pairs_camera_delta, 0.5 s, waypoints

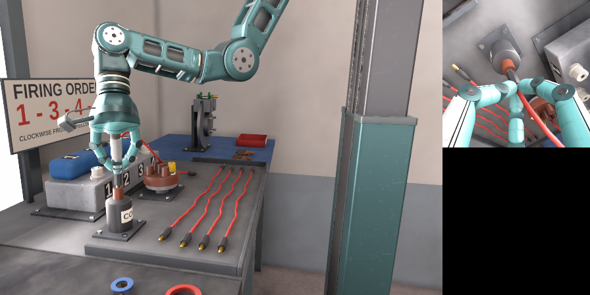R -216 39 651, -11 87 48, -29 -49 82, 4, tips 0 -8 150, 10 6 150, -9 5 150. Base. Camera 1130, 2 -98 -22

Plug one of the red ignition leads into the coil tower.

position x=+0 y=+11 z=+2 rotation rx=+0.2 ry=-0.1 rz=-0.1 grip=-4 thumb thumb_x=+0 thumb_y=+10 thumb_z=-5 index index_x=-16 index_y=-9 index_z=-9 middle middle_x=+15 middle_y=-8 middle_z=-8 | base forward=+0 left=+0 turn_left=+0.0
